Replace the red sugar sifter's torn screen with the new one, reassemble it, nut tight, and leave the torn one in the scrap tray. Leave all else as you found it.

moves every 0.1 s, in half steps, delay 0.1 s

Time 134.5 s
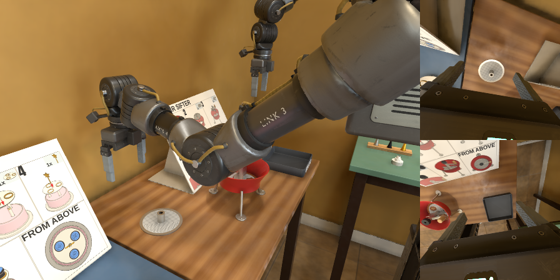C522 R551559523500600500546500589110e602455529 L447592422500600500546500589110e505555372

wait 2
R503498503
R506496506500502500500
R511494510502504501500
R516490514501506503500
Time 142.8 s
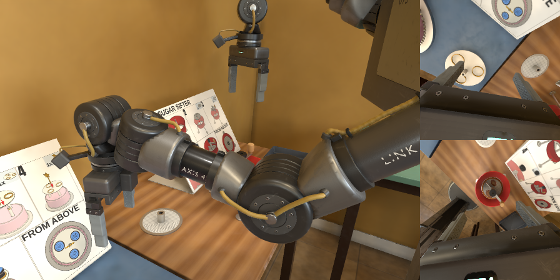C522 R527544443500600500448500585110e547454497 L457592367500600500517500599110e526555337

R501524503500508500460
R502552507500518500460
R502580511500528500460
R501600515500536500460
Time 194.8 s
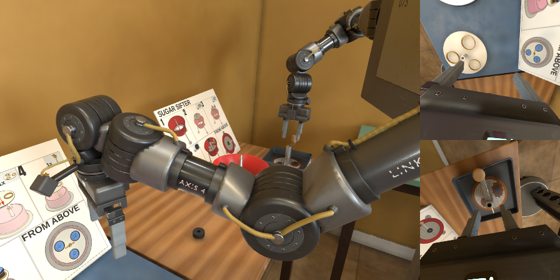C522 R585602513498600496583499445044e633495530 L456589355500600500440500580110e526557332

hold
hold
R503498499499500502500
hold
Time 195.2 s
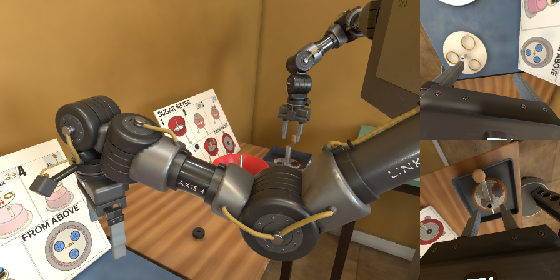C522 R585603513498600496583500445044e633495530 L456589355500600500440500580110e526557332

R500510500
R498528499
R497544497
R497556497
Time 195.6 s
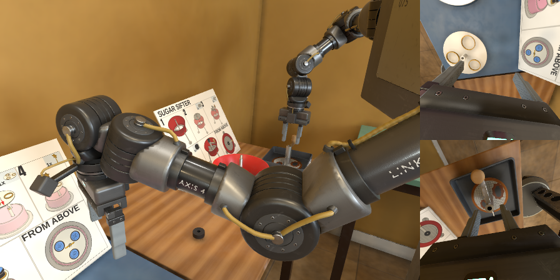C522 R585607513497600496583500444044e631496531 L456589355500600500440500580110e526557332

R499558497
R499546497
R501528498
R501510498
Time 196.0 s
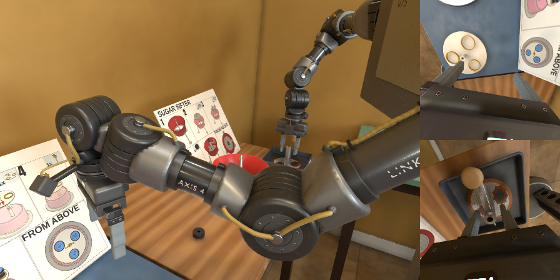C522 R584618512497600495583500445044e621498532 L455589355500600500440500580110e526557332

hold
hold
R500500500500500500460
R498500499500500500460
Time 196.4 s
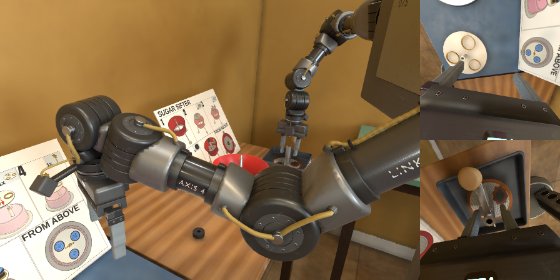C522 R585618512497600496583500445044e620499532 L456589355500600500440500580110e526557332

R500500500500500500460
hold
R501500498500500500472
hold
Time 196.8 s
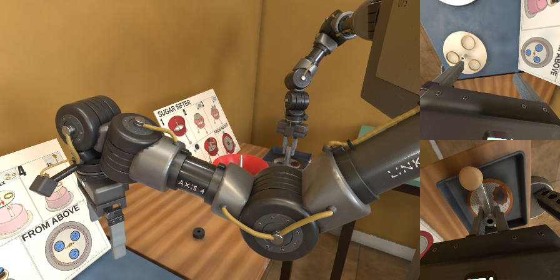C522 R584618512497600495583500445022e620499532 L456589355500600500440500580110e526557332

hold
R500500500
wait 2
R500474500
R498450499
R496444494
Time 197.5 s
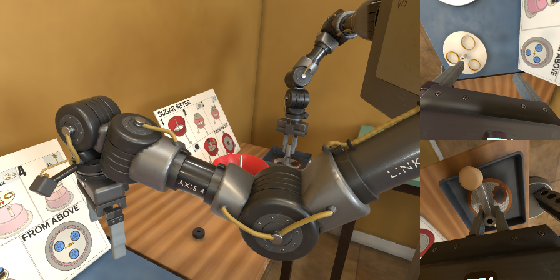C522 R584615512497600495583500445022e622498532 L455589355500600500440500580110e526557332

R491450484
R470452464501500498500
R449452444
R434452428503500499500
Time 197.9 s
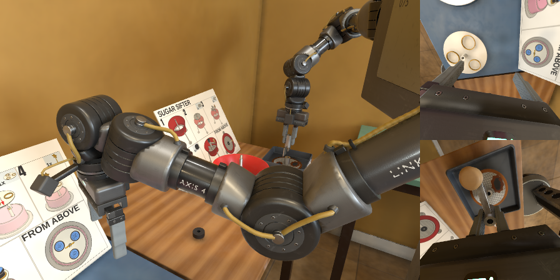C522 R580604507497600496583500444022e627496531 L456589355500600500440500580110e526557332

R429450418503500499500
R428450416
R428452416501500498500
R428454414
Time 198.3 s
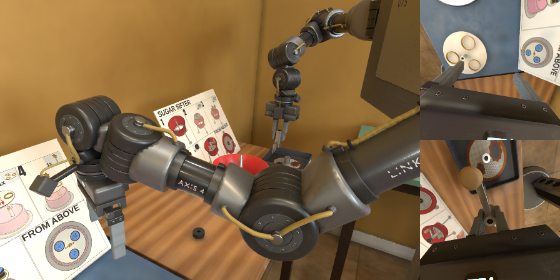C522 R565593490498600497583500444022e607497532 L455589355500600500440500580110e526557332

R428454416501500496500e352476468
R426454415
R426454415503500499500
R427456411e368458429
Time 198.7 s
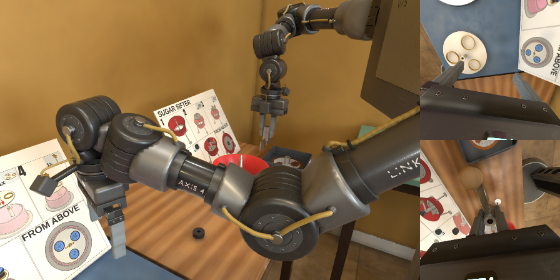C522 R550584472499600498583499444022e577493526 L455589355500600500440500580110e526557332

R427460411503500499500e374444418
R428470414e390448413
R431482419e410468416
R446504441e439494439
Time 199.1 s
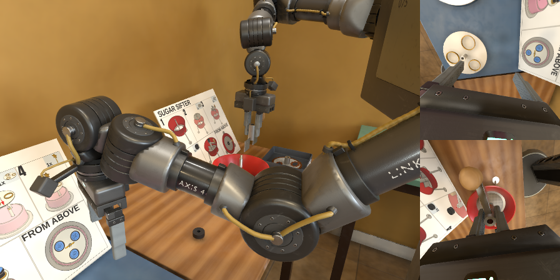C522 R534577454500600500583500444022e550483510 L456589355500600500440500580110e526558332

R468528464500500500500
R489544488
R498544499
R502528501
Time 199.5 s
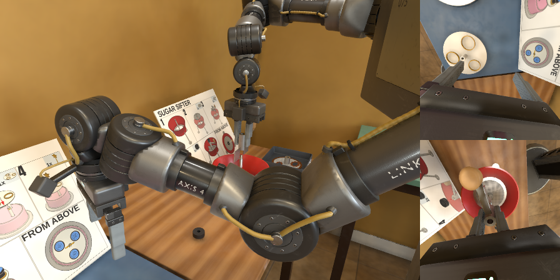C522 R528583447501600500583499444022e540485500 L455589355500600500440500580110e526557332

hold
hold
hold
hold
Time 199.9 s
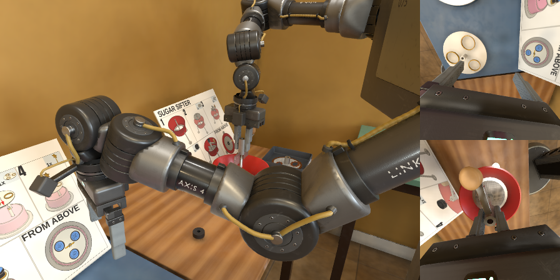C522 R528585447500600500583500444022e540488500 L455589355500600500440500580110e526557332

R500502500
R500506500
R500510500
R500510500
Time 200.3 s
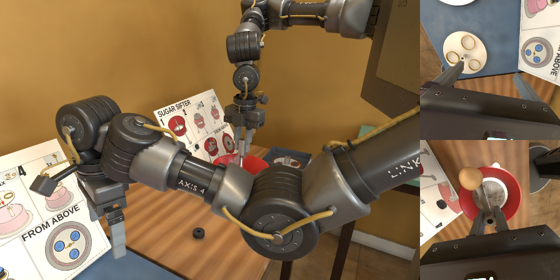C522 R528586447500600500583500444022e540489500 L456589355500600500440500580110e526557332

R501510498
R503508499
R502504501
hold
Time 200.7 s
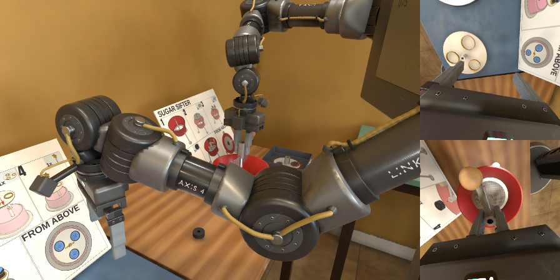C522 R528588447500600500583500444022e540491499 L455589355500600500440500580110e526557332

hold
hold
R500520500
R500542500
R500554500
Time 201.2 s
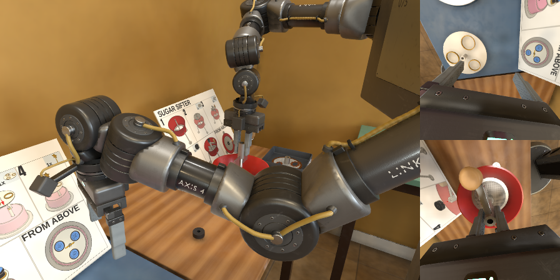C522 R528590447500600500583500444022e540492499 L456589355500600500440500580110e526557332

R500552500
R500540500
R501526498
R500512500
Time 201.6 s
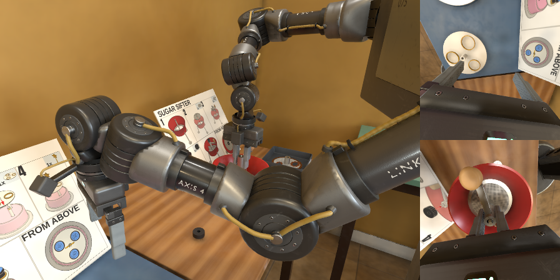C522 R528601447500600500583499444022e539500498 L455589355500600500440500580110e526557332

hold
R500502500
hold
R500500500
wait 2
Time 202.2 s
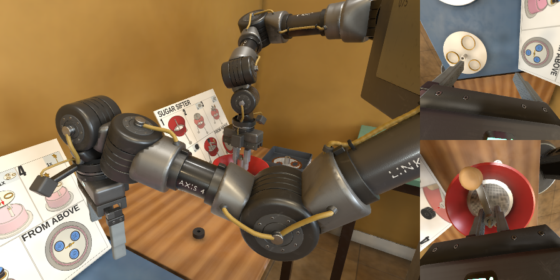C522 R528602447500600500583500444022e539502498 L456589355500600500440500580110e526557332

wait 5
R500500500500500500518
hold
hold
hold
hold
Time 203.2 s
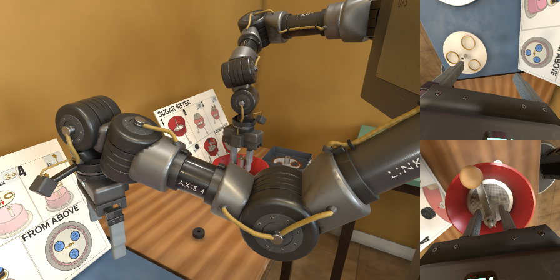C522 R528602447500600500583500444040e540502498 L456589355500600500440500580110e526557332

hold
R500476500500500500512
R500450500
R500434500
R499436496500498500500
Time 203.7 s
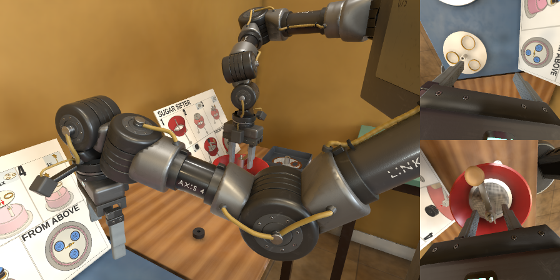C522 R528597447500600499583500444052e540498499 L455589355500600500440500580110e526557332

R488458479500484500500
R472488459501468498500
R453514435503452499500
R438530415500438500500e441516408
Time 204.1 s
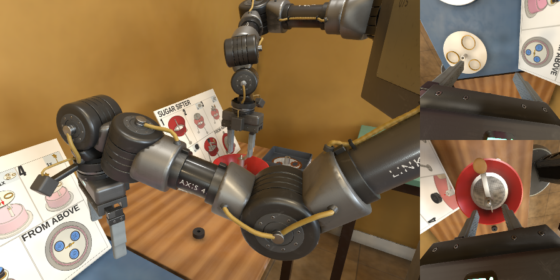C522 R525588443500600500589500454052e537492496 L456589355500600500440500580110e526557332

R435538406500432500500e444518400
R435540406499430502500e450524394
R437544406499428502500e457526392 Le500504500
R437546408499428502500
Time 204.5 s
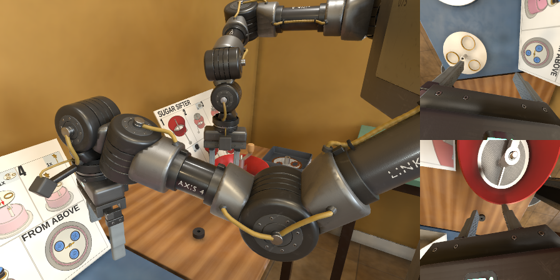C522 R511596424501600500600499501052e525496475 L455589355500600500440500580110e526557332

R440548416499434502500
R446546424499440502500
R466544450499458502500
R486538478499478502500
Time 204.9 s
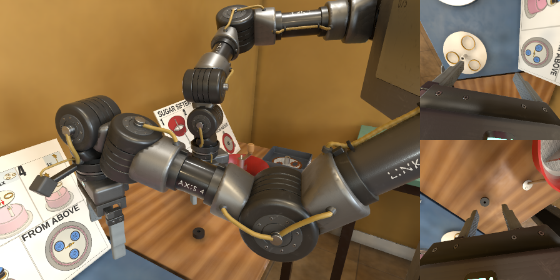C522 R499606406500600500588500548052e519502452 L455589355500600500440500580110e526558332

R495522496499492502500
hold
R499500502500500500500
R500500500
